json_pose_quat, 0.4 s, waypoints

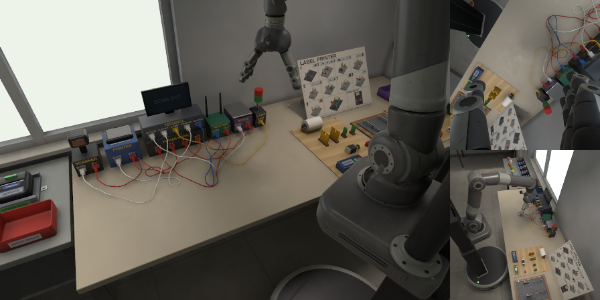R 538 -98 377, 0 0 -100, 95 31 0, 152, tips 0 -93 176, 30 90 178, 0 91 178, -30 90 178. Base. Camera -42 644 816, 58 -52 -63, -68 -73 -2
{"arm": {"position": [0.538, -0.098, 0.377], "rotation": [0.001, 0.586, 0.810, -0.002], "gripper": 0.152, "thumb": [0.000, -0.093, 0.176], "index": [0.030, 0.090, 0.178], "middle": [0.000, 0.091, 0.178], "ring": [-0.030, 0.090, 0.178]}, "base": [0.000, 0.000, 0.000]}

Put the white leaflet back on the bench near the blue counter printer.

{"arm": {"index": [0.030, 0.091, 0.178], "ring": [-0.030, 0.091, 0.178]}, "base": [0.093, -0.010, -0.231]}
